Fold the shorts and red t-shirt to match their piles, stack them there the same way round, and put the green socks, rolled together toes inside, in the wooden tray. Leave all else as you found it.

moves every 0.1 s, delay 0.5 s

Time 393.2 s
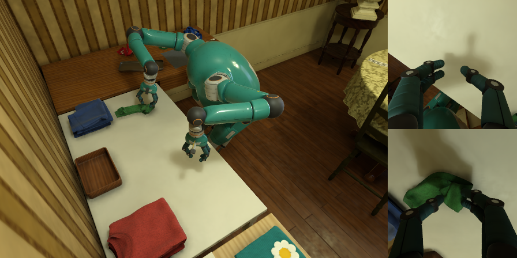C545 R428728530476597503596524488032t500475645i512524647m488524647e414660596 L498716423500600500403500526030t500524646i512477646m488477647e571661438

R503501498499508494500
R504502498500509497500
R504505498501509502500
R503507499503509506500
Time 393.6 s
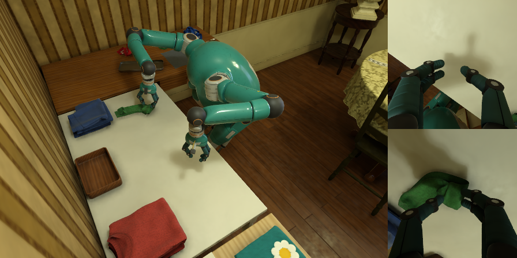C545 R431728528487599502597513478032t500475645i512524647m488524647e413662597 L498716423500600500403500526030t500524646i512477646m488477647e571661438

R503508499503508508500
R502509500503507508500e505493486
R501509500503504507500
R501509500503501506500
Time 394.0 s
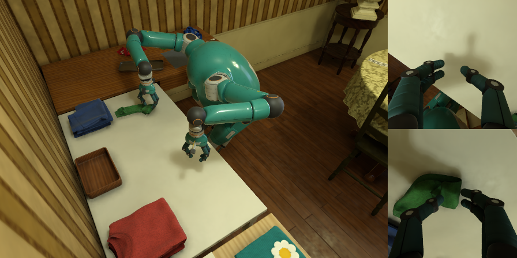C545 R432729527495600502594505466032t500475645i512524647m488524647e413664597 L498716423500600500403500526030t500524646i512477646m488477647e571661438

R501508500503500505500
R500505500502500503500
hold
R500501500
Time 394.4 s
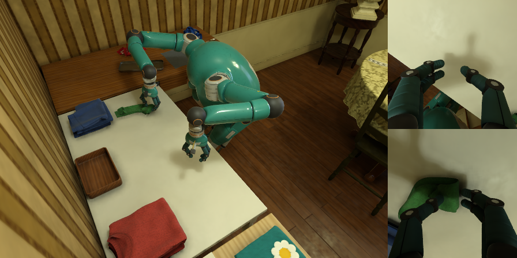C545 R433732527484598507588517456032t500475645i512524647m488524647e414662590 L498716423500600500403500526030t500524646i512477646m488477647e571660438

hold
hold
R499501501501500502500t500504500i500496500m500496500
R498501501501500503500t500505500i500495500m500495500
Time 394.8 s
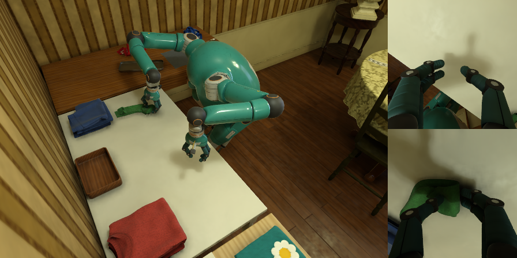C545 R433735527478597511587524457032t500475645i512524647m488524647e415662587 L498716423500600500403500526030t500524646i512477646m488477647e571660438

R498501501502500504500i500495500
R498500501502500504500t500505500i500495500m500496500
R497500501502500504500t500505500i500495500m500496500
R497500501502500505500t500505500i500495500m500496500
R498500501503500506500t500505500i500495500m500496500
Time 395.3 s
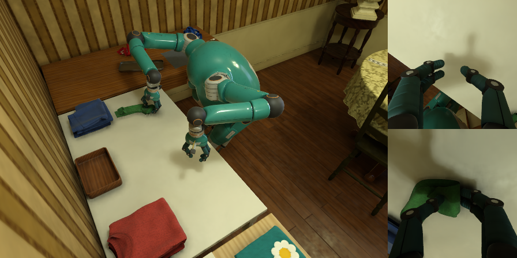C545 R433735527476596512586526457026t500478645i512521647m488521646e416662586 L498716423500600500403500526030t500524646i512477646m488477647e571660438

R499500501503500506500t500505500i500495500m500496500
R498501501504500507500t500505500i500495500m500495500
R498501501505500509500t500505500i500495500m500495500
R499501500505500511500t500505500i500494500m500495500
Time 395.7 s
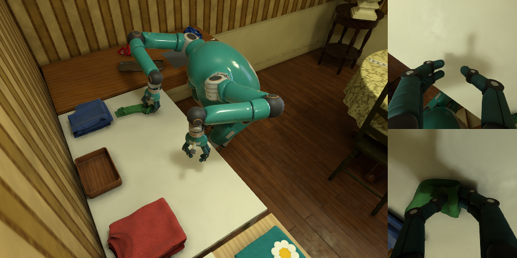C545 R431735528470594515584533458016t500483645i512516647m488517646e417661584 L498716423500600500403500526030t500524646i512477646m488477647e571660438

R499501500506500512500t500506500i500494500m500495500
R499501501504500508500t500507499i500493499m500494500
Rt500502499i500492499m500494500
Ri500496498m500493499
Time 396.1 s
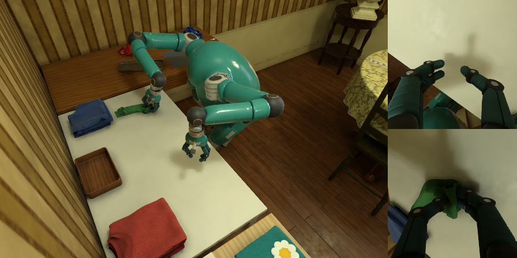C545 R431735528460589520580545460007t500488646i512511647m488512647e419660579 L498716423500600500403500526030t500524646i512477646m488477647e571660438

Rm500492499
Rt500505498i500496498m500494498
Rt500517493i500487495m500489495
Rt500527486i500479490m500481490
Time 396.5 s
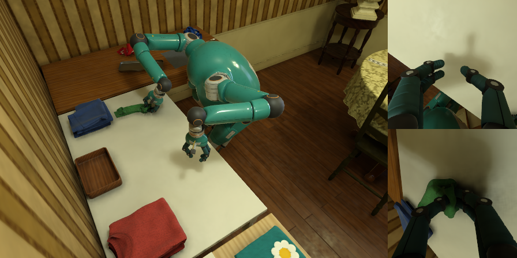C545 R430735529450583525574556463004t500488647i512509648m488510648e423659573 L498716423500600500403500526030t500524646i512477646m488477647e571660438

Rt500534478i500473485m500475485
Rt500533479
Ri500475486m500476486
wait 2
R499498500498499496500
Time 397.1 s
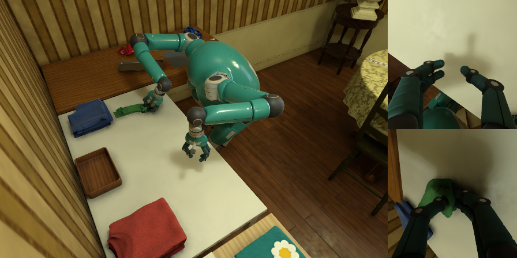C545 R430735529450583525574556463000t500488646i512506647m488506647e423659573 L498716423500600500403500526030t500524646i512477646m488477647e571660438

R499497500496499493500
R498496501495500490500
R498495501495499488500
R497495501494499487500
R497495501494499487500
R497496502494499487500
R496496502494499487500
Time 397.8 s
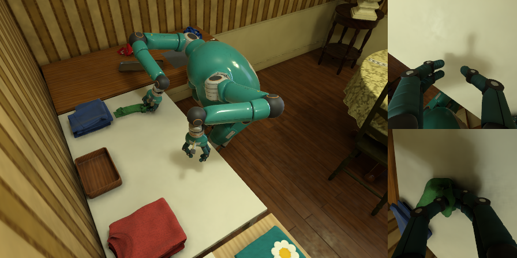C545 R430734529458588521579547461000t500489646i512506647m488506647e420659578 L498716423500600500403500526030t500524646i512477646m488477647e571660438

R496496501494500488500e493503524
R496495501494500488500
R496496502494499487500
R495497502494498487500
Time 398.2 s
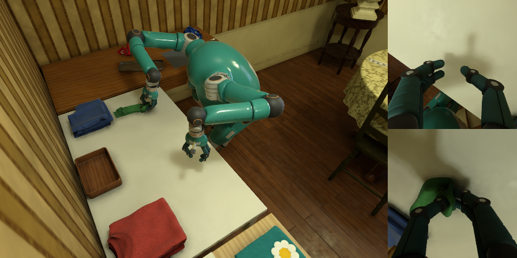C545 R429732529476596512587527459000t500489646i512506647m488506647e415661590 L498716423500600500403500526030t500524646i512477646m488477647e571660438

R494496502495497487500
R493496502495496487500
R492496502495496488500
R492497502495496488500t500531481
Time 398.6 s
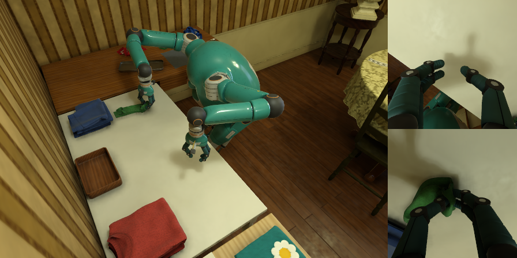C545 R428731530494600503591506458000t500489646i512506647m488507647e412663600 L498716423500600500403500526030t500524646i512477646m488477647e571660438

R491497502495496487500
R491498503495497487500
R491498502496497488500
R491499502496496488500
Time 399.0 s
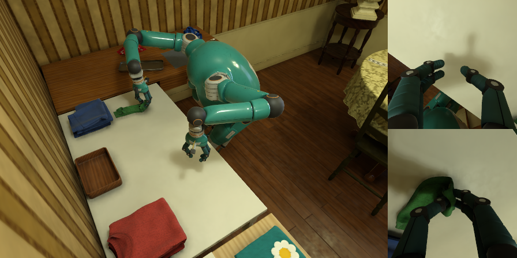C545 R425729531513599495592486463000t500489646i512506647m488507647e410668608 L498716423500600500403500526030t500524646i512477646m488477647e571660438

R491500501496495487500
R491502501497495487500
R491502501497495488500
R491502501497495488500e500511494
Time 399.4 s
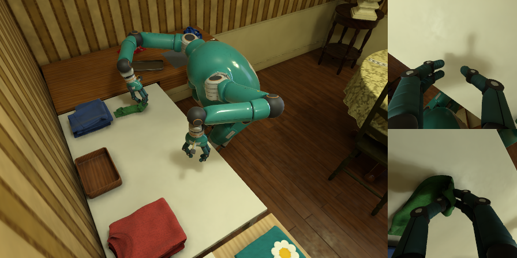C545 R422728532532594490589467470000t500490646i512506647m488507647e409674612 L498716423500600500403500526030t500524646i512477646m488477647e571660438

R491502501497495487500e501510493
R492503501497495487500
R492504500497494488500
R493505500498494489500
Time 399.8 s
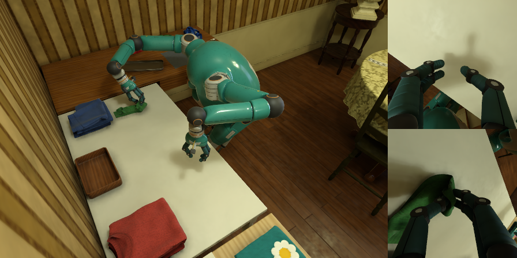C545 R418728532550586488583449479000t500490646i512507648m488507647e409681611 L498716423500600500403500526030t500524646i512477646m488477647e571660438

R495504500499496491500
R497503500499497494500
hold
R500501500
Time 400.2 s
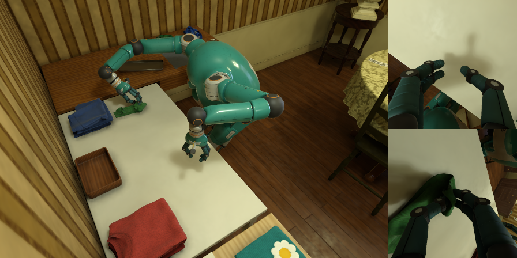C545 R415729533566574489573433488000t500490645i512507648m488507648e409686607 L498716423500600500403500526030t500524646i512477646m488477647e571660438

R500500500500500500500
hold
hold
hold
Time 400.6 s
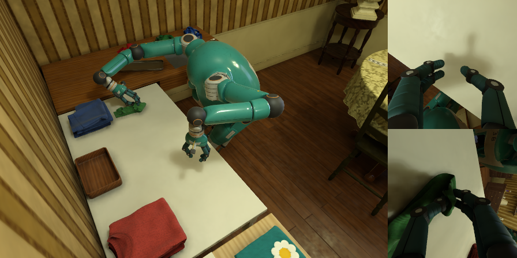C545 R414730533574567491567426493000t500490645i512507648m488507648e410689602 L498716423500600500403500526030t500524646i512477646m488477647e571660438

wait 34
R499501500501500505500
R498501500501500512500t500523486i500481489m500482489
R499500500502500516500t500505496i500499496m500499496
R500500500502500518500t500488500i500514499m500514499
R499500500502500519500t500484501i500517500m500517500e499481510
R499500500502500518500t500482501i500518500m500517500
R499500501502500518500t500491500i500509500m500509500
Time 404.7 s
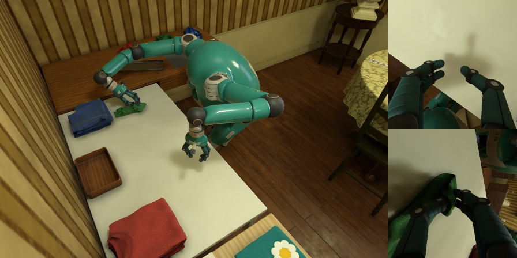C545 R413731533568573492573432492000t500490645i512507648m488507648e410687603 L498716423500600500403500526030t500524646i512477646m488477647e571660438

R499500501502500517500t500498500i500503500m500503500
R499500500502500517500i500499500
R499501500502500516500m500499500
R499500500501500514500e501487500
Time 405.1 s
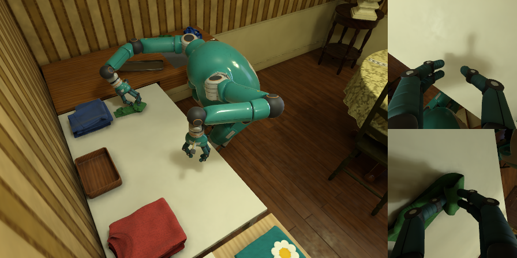C545 R412731533545589495588454490029t500476645i512522647m488522647e409680607 L498716423500600500403500526030t500524646i512477646m488477647e571660438

R499500500501499513500
R500500500501499513500
R500500500501500512500
R500501501501500507500
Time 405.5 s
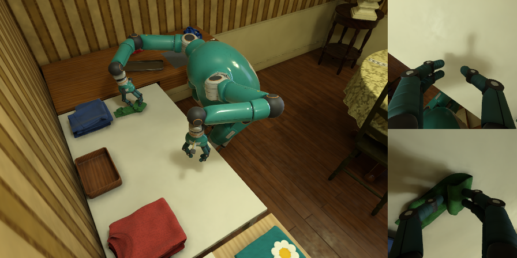C545 R411731533521598498597479488034t500474645i512525647m488525646e409674609 L498716423500600500403500526030t500524646i512477646m488477647e571660438

hold
hold
hold
hold
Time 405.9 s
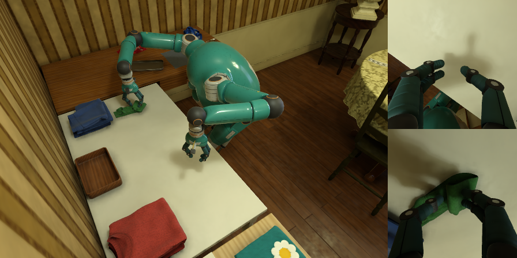C545 R410731533502600499599498489034t500474645i512525647m488525646e410670608 L498716423500600500403500526030t500524646i512477646m488477647e571661439

R501499500501500508500
R502498500502500516500
R504496499502500519500
R504497499502500518500m500499500e504484489
R504497500502500517500
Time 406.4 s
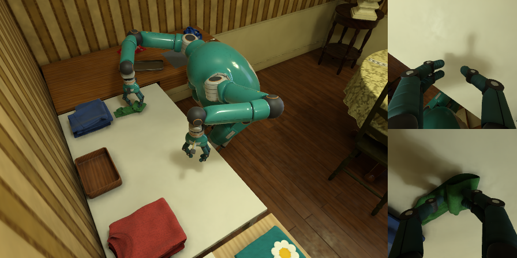C545 R410731533500600500599500489034t500474645i512525647m488525646e410670608 L498716423500600500403500526030t500524646i512477646m488477647e571661439

R504498500502500516500m500499501
R503500500501500510500
R500499500500500504500
hold
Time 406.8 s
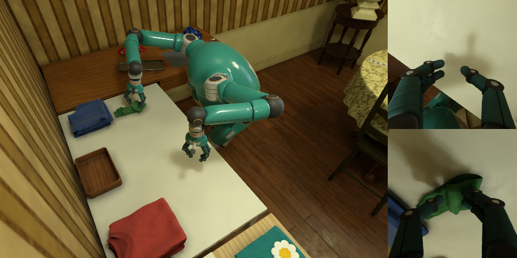C545 R411730533475597503596525489033t500474645i512525647m488525646e411664604 L498716423500600500403500526030t500524646i512477646m488477647e571661438

Rm500501499
hold
hold
hold
